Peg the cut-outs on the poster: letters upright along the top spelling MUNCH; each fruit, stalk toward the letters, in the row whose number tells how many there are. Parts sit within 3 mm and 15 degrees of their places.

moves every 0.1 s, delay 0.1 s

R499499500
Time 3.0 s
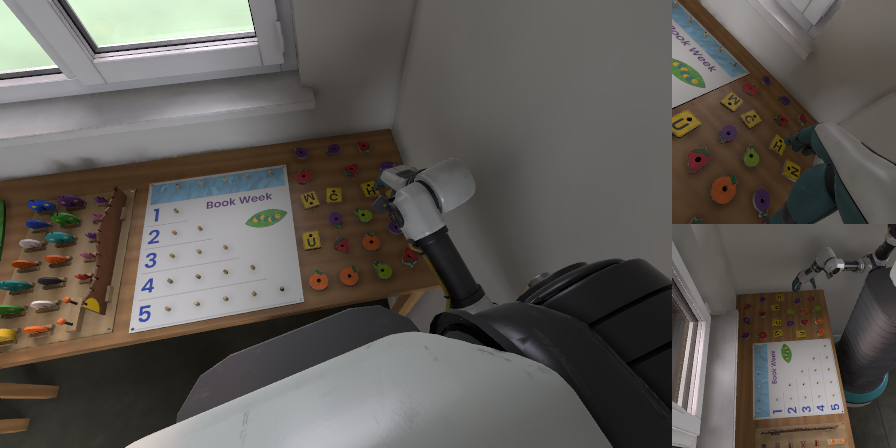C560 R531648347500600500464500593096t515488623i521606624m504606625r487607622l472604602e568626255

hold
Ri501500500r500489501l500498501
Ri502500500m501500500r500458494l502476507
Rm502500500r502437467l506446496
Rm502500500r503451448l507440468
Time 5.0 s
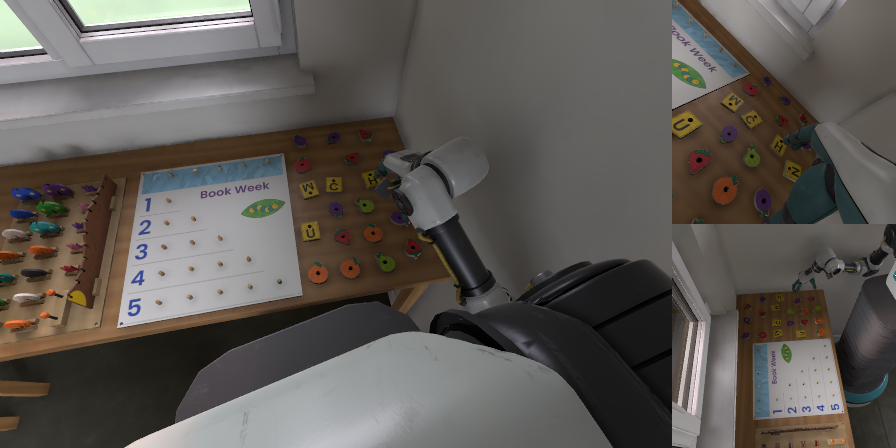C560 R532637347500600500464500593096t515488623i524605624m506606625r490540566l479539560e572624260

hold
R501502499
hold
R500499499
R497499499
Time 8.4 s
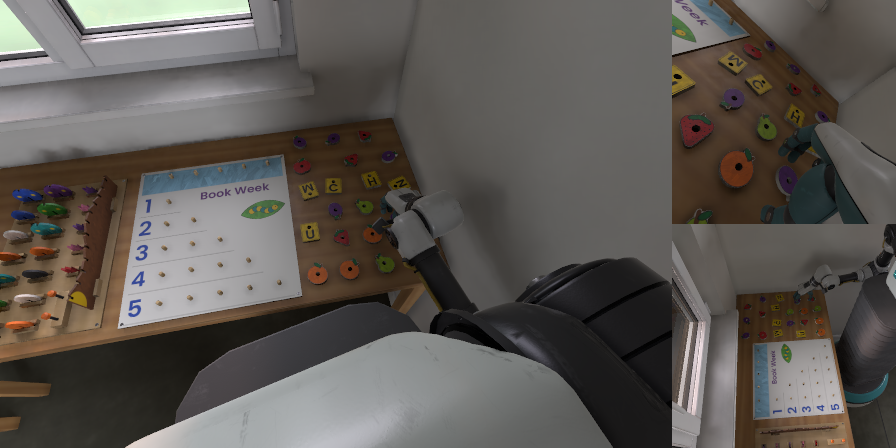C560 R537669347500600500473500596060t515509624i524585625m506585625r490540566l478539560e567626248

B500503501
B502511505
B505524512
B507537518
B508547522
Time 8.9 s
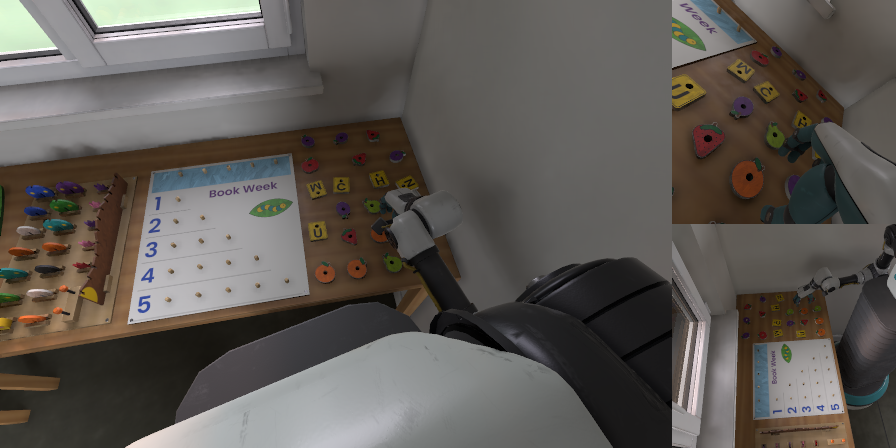C560 R535669347499600500473500596060t515509624i524585625m506585625r490540566l478539560e565626247

B509556526
B510560529
B511564531
B511563530
B510561529
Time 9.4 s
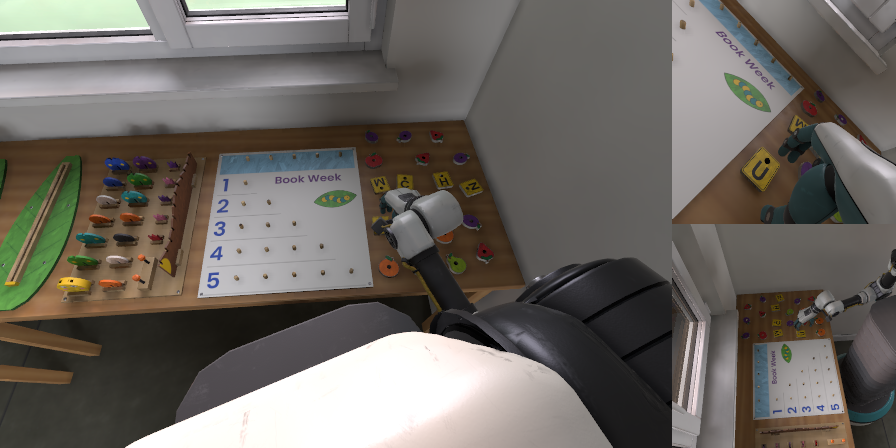C560 R537669347500600500473500596060t515509624i524585625m506585625r490540566l478539560e567626248

B509556527
B508547523
B506538518
B504525512
B502513507
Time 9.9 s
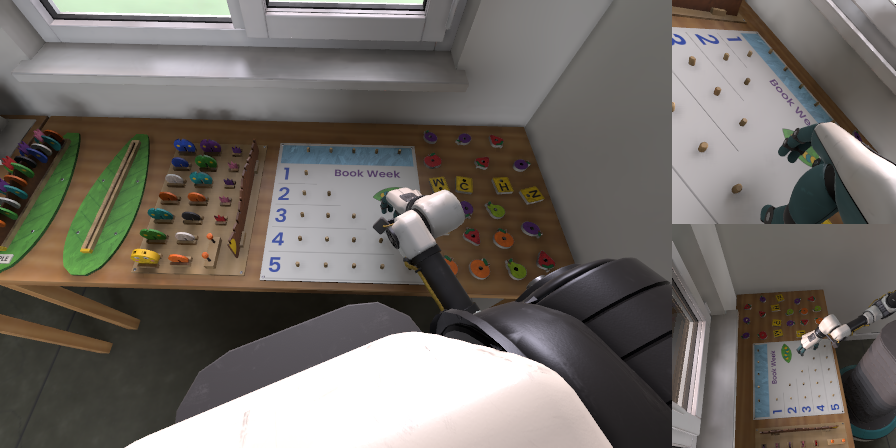C560 R538669347500600500473500596060t515509624i524585625m506585625r490540566l478539560e571626248

hold
hold
hold
hold
hold
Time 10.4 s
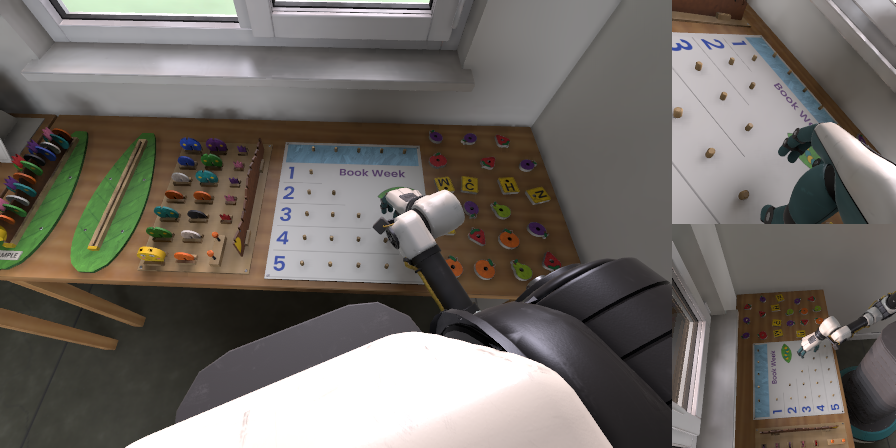C560 R537669347500600500473500596060t515509624i524585625m506585625r490540566l478539560e566626248

hold
hold
hold
R501499500
R508500501500502500500
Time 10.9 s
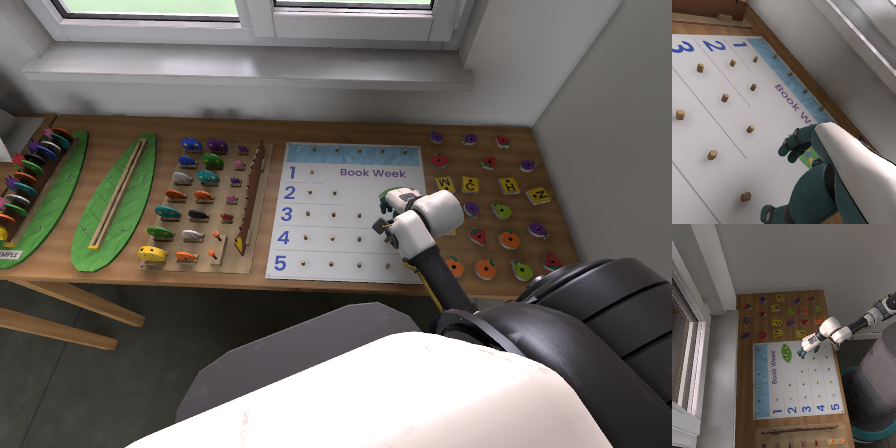C560 R537669347500600500473500596060t515509624i524585625m506585625r490540566l478539560e567626248

R518500502500504500500
R532501504500507500500
R543500505500509500500
R552499507500511500500
R553499507500511500500
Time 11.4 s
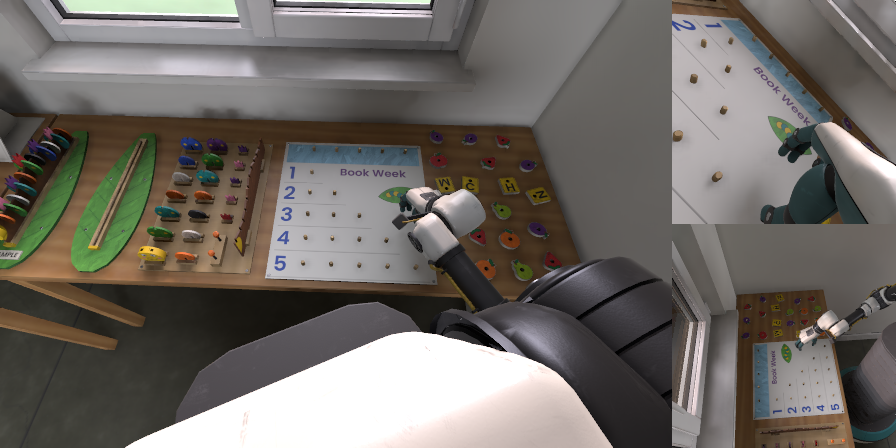C560 R554669349500600500485500599060t515509624i524585625m506585625r490540566l478539560e586617250

R550503507500510499500
R543507505500509499500
R533508504500507499500
R523508503500505500500
R512505502
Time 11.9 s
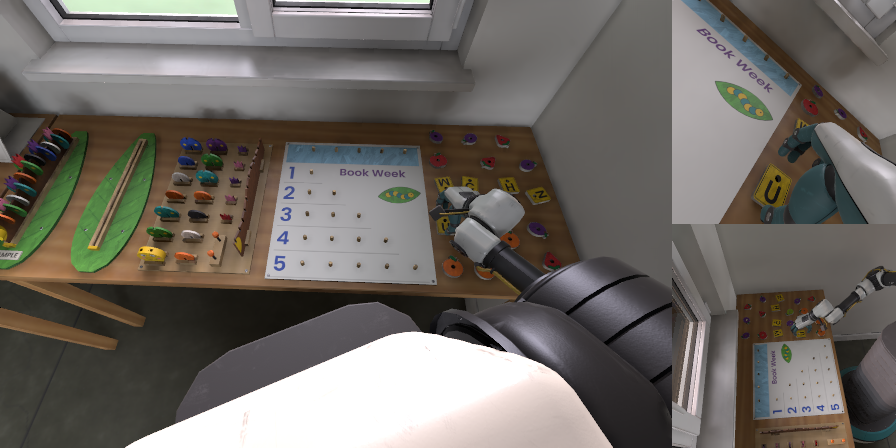C560 R573673351500600500498500600060t515509624i524585625m506585625r490540566l478539560e600605254

hold
hold
hold
R497505500500503499500
R497510500500505499500
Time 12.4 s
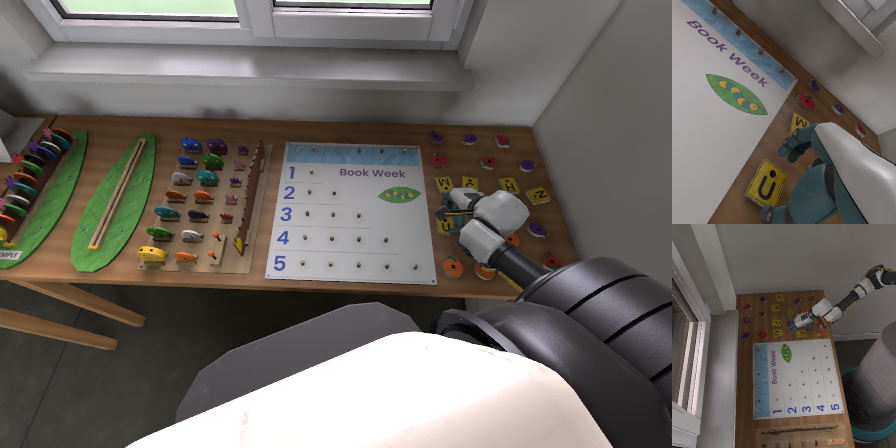C560 R575674352500600500500500600060t515509624i524585625m506585625r490540566l478539560e600605253

R497514499501504499500
R499512500t500506500i500495500m500495500
R499510500500501500500
R499507500i500495500m500495500
Rt500504500i500495500m500495500
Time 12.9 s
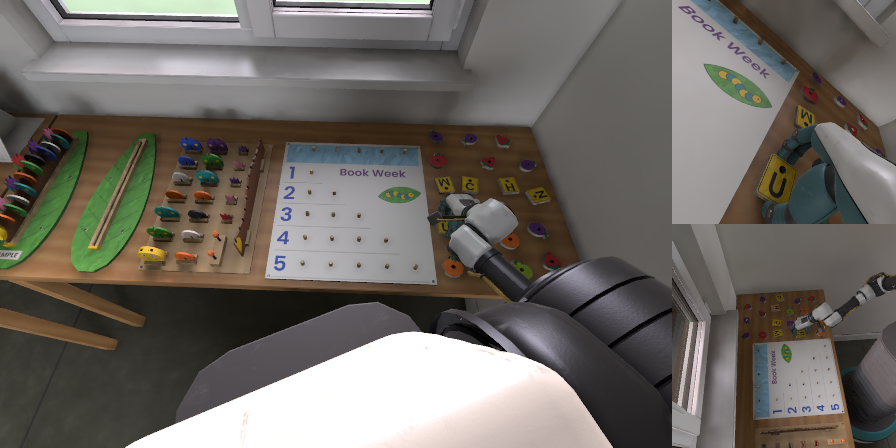C560 R574680352500600500504500600052t515513624i524580625m506580625r490540566l478539560e594611252

Rt500499500i500495500
Ri500495500m500501500
Rt501506500i500498500m500498500l500500499
R500502499t501513499i500496499m500496499r500500497l501500497
Rt502519497i499494499m500493498
Rr500500497l501501497
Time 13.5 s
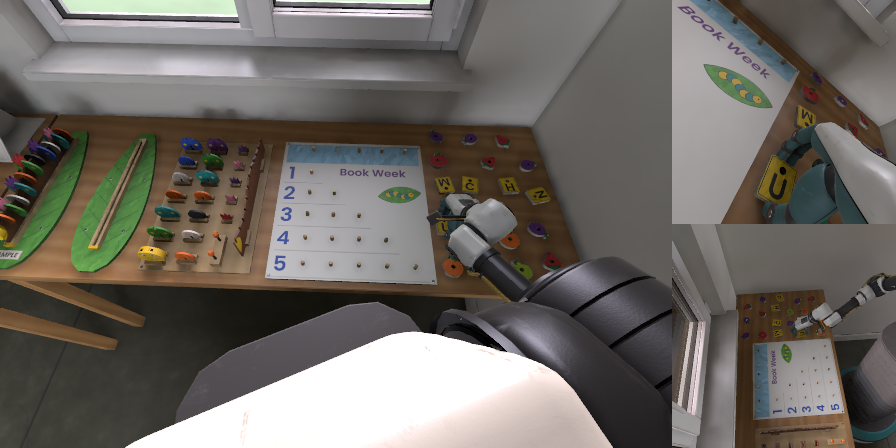C560 R574680352500600500504500600049t515514624i524578625m506578625r490540564l479539557e594611252

R500497500i499492500m500492499r500500497l501500498
R500489500t501517498i499492499r500500497l500500498
R494480505r500500497l500500498
R484476511r500500497l500500498
R472476520
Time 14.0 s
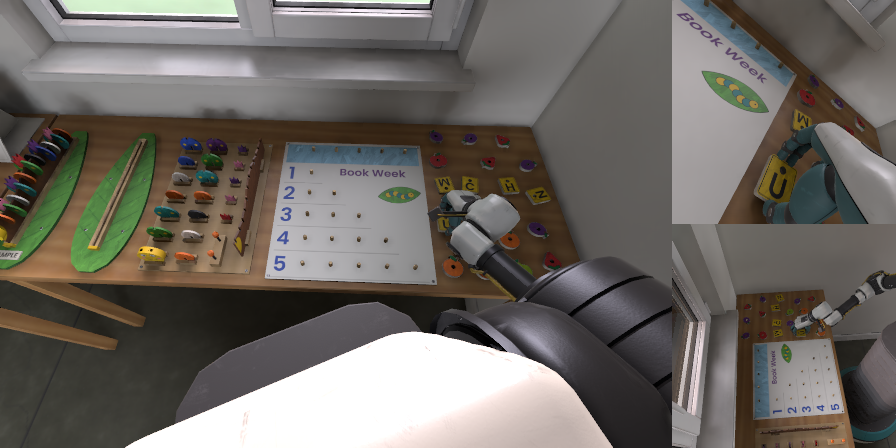C560 R573675352500600500505500600048t515515624i523578625m506578625r491540560l479540554e596609253

R460477529m500492498r500501498l500501498
R451482537
R446490541
R443496543i500492499r499501499l500501499
R443498543
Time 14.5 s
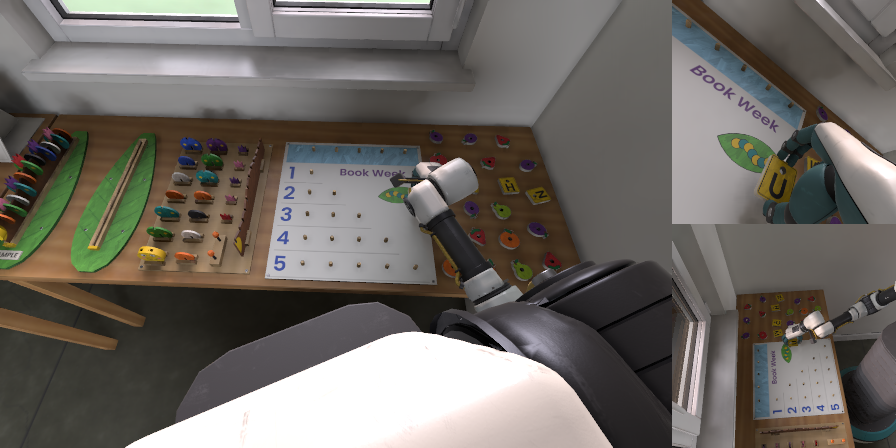C560 R549668371500600500505500600048t515515624i524578625m506578625r490541557l479541552e566625268

R444499542
R443499542r500501499
R444499542
R444498542
R447498539
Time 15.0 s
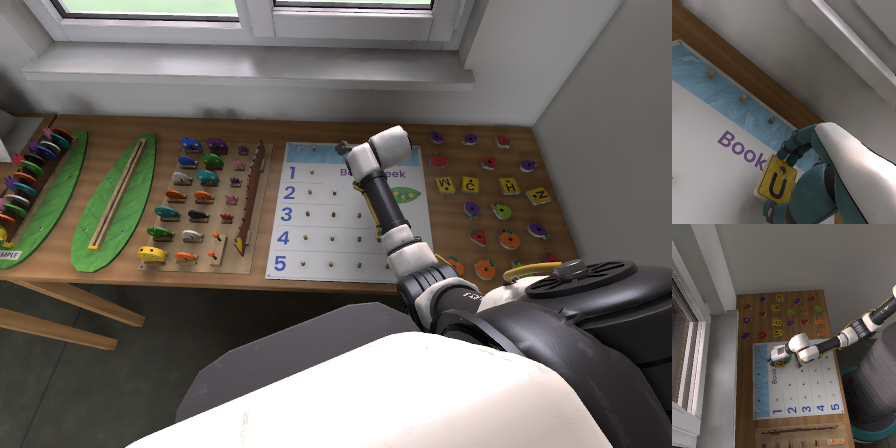C560 R522668392500600499504501600048t515515624i524578625m506578625r490542556l478542551e535622289

R452498535
R461500528
R472504521
R483506512
R492503505
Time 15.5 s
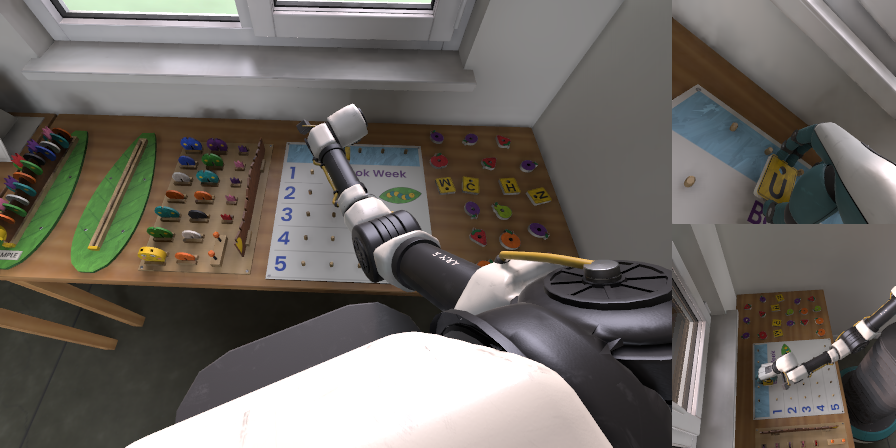C560 R504670405501600499504501600048t515515624i524578625m506578625r490542556l478541551e521609304

hold
hold
hold
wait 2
R501498498
hold
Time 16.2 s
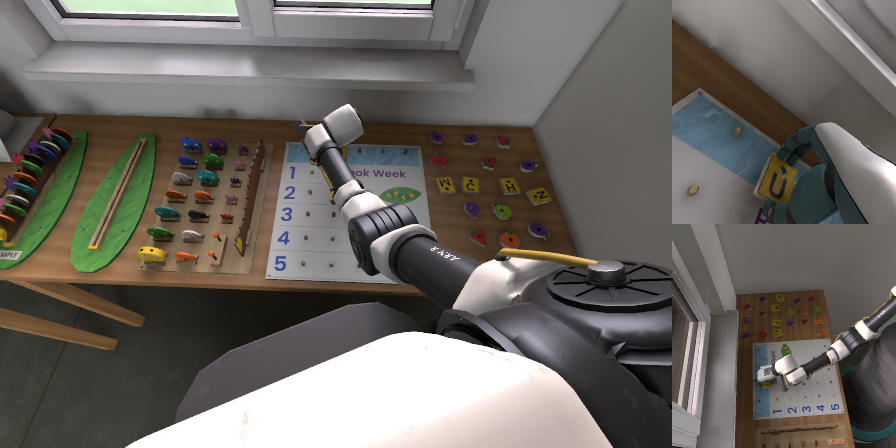C560 R504670406500600500504500600048t515515624i524578625m506578625r490542556l478541551e520609304

hold
hold
B501500500
B506497499
R499498499 B514494497
B519492496
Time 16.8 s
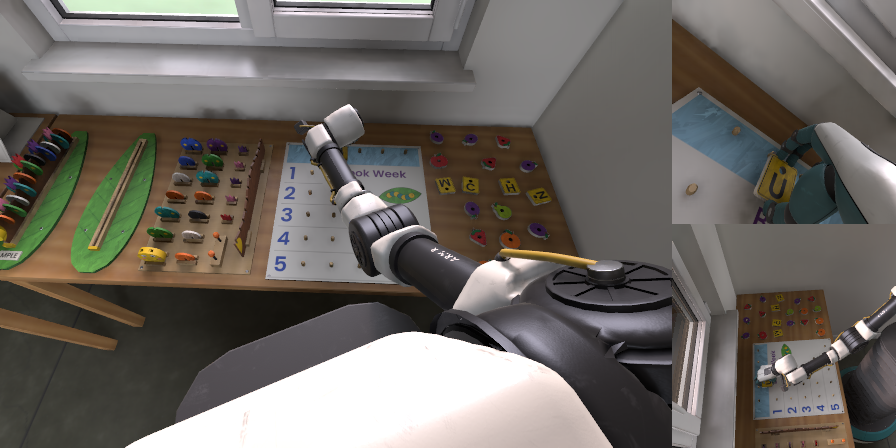C560 R504669406500600500504500600048t515515624i524578625m506578625r490542556l478541551e521609307

B516493497
hold
hold
hold
hold
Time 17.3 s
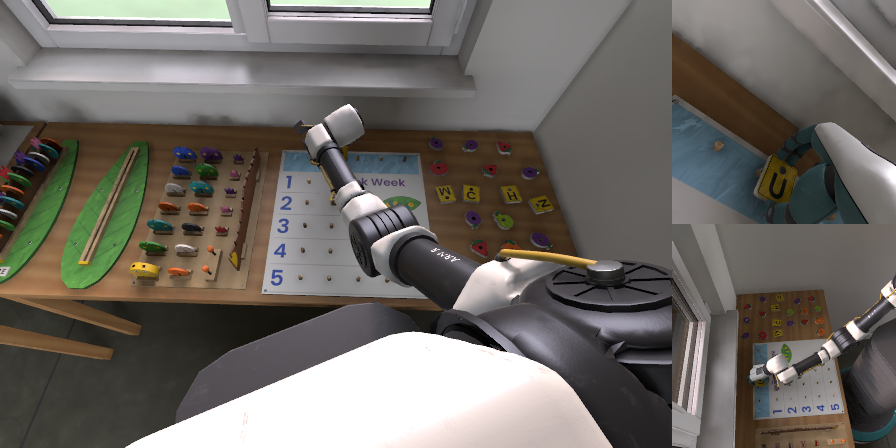C561 R504670404500600500505500600048t515515624i524578625m506578625r490542556l478541551e520610301

hold
hold
hold
hold
hold
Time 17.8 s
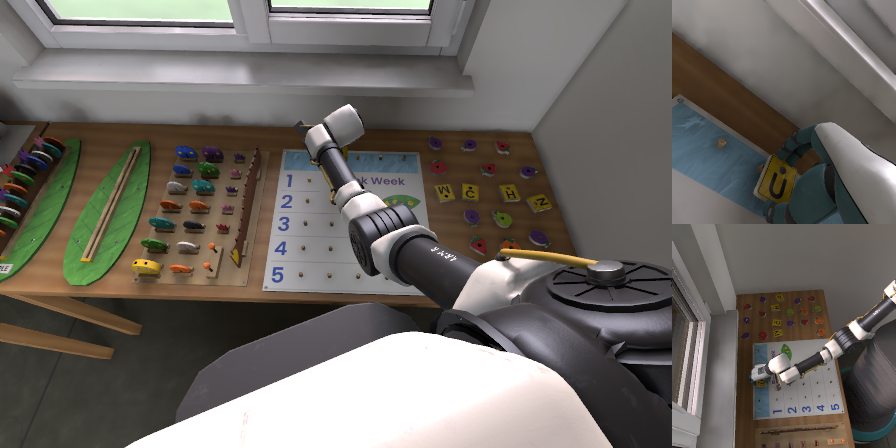C560 R504670406500600500505500600048t515515624i524578625m506578625r490542556l478541551e520609304

hold
hold
R492503500
R486508501
R487509500
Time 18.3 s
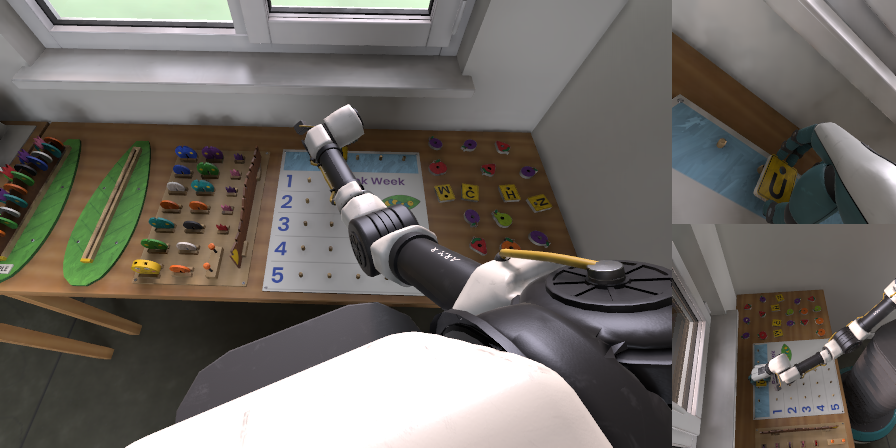C560 R502671406500600500505500600048t515515624i524578625m506578625r490542556l478541551e518608305

R494507499
R499505499
R500506498
R500507499
R500508499t501513498i499494499m500494498r500501500
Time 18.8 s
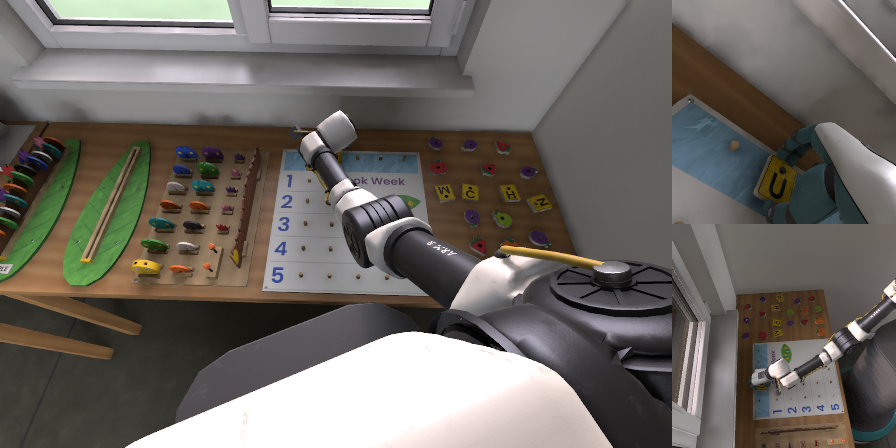C560 R500675406500600500504500600048t515515624i524578625m506578625r490542556l478541551e517606307

R500507498t500504500i500498500m500498500
R499503498t500499500i500501500m500501500r500499500
Rt500497500i500503500m500503500r500499500
Rt500495500i500505500m500505500
R500498499i500505500m500505500r500500503l500499501
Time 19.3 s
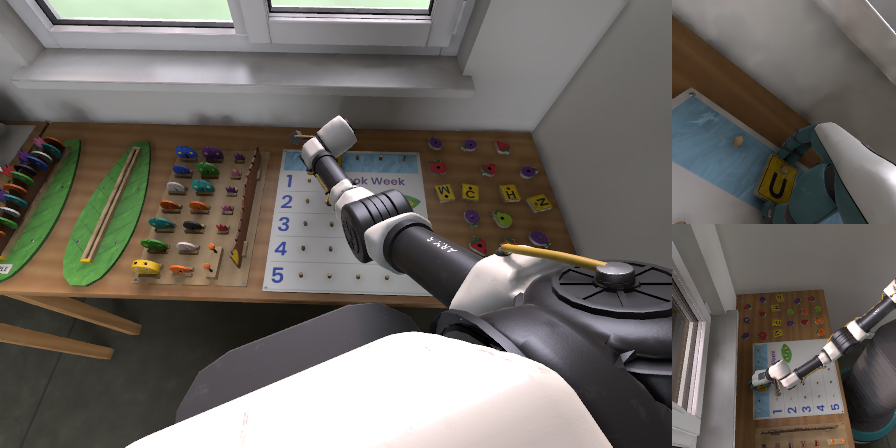C560 R500678406500600500504500600053t515512624i524580625m507581625r490542556l478541551e517605308

Rt500498500i500503500m500503500r500499504l500498505
Rr500499507l500499504
R499494499l500499503
R500487498500500501500r500500504l500500502
R505481497t500499500
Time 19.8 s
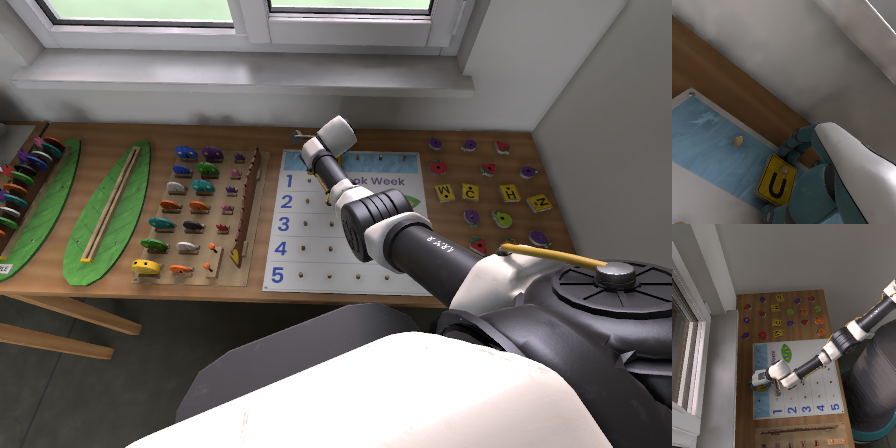C560 R500677406500600500505500600060t515509624i524584625m507584625r490540564l478540556e518605307

R516478494500501500500r500500502l501500502
R531478490500502500500
R546480486500503500500l500500502
R556486483500504500500l500500502
R562492481500504499500
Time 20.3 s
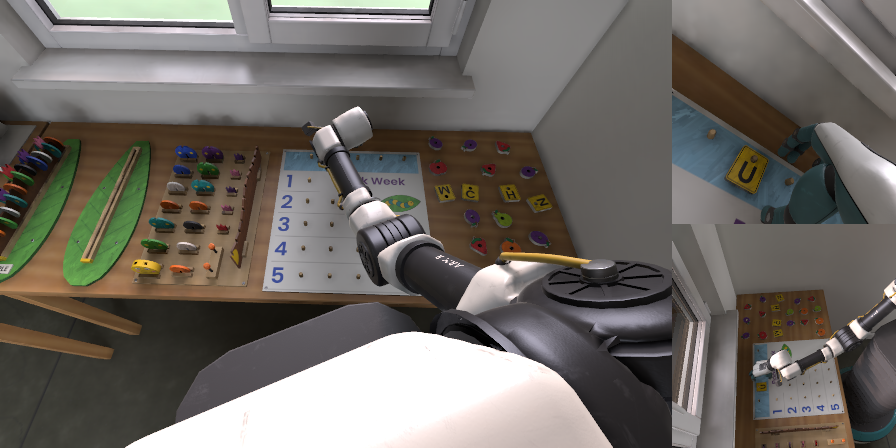C560 R514668402499600500508500600060t515509624i524584625m507584625r490540566l478539559e530616298

R564496480500504500500
R565498480500504500500
R565498481500504500500
R565498481500504499500
R565498480500504500500
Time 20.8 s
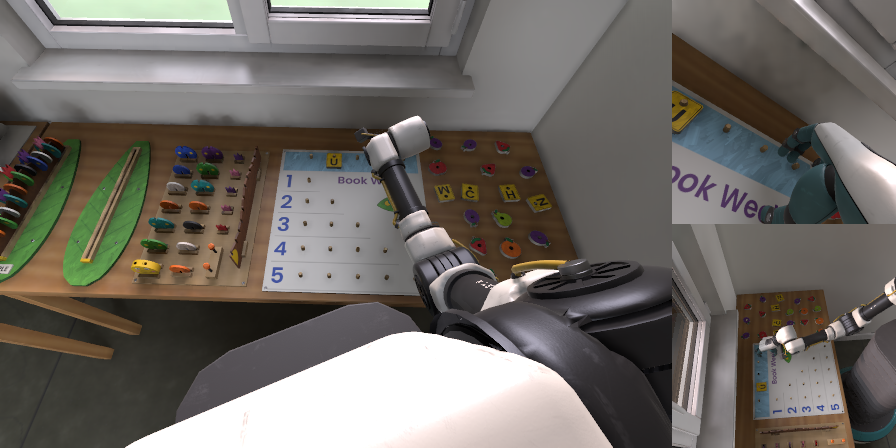C560 R546667393500600500515500599060t515509624i524584625m507584625r490540566l478539560e555621288

R564499480500505500500
R565501480500505500500
R565505480500504500500
R562507481500504500500
R555509484500504500500
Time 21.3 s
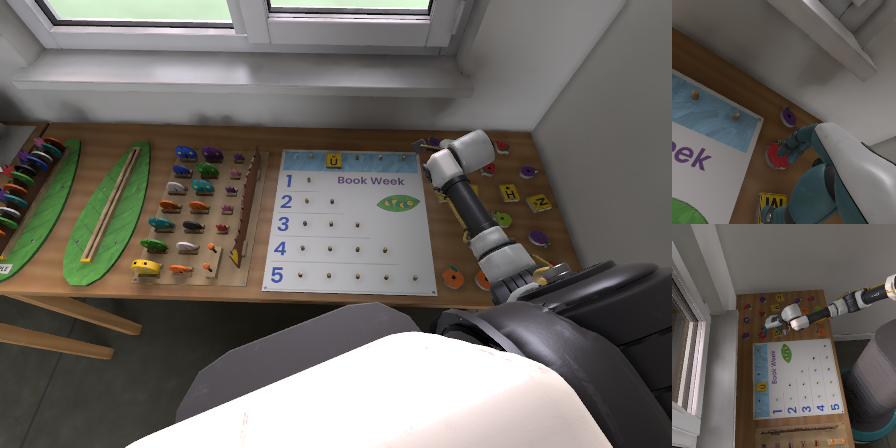C560 R578669384499600500522500598060t515509624i524584625m507584625r490540566l479539560e583614278

R545508487500503499500
R534508490500502499500
R521506493
R509503496500501500500
hold
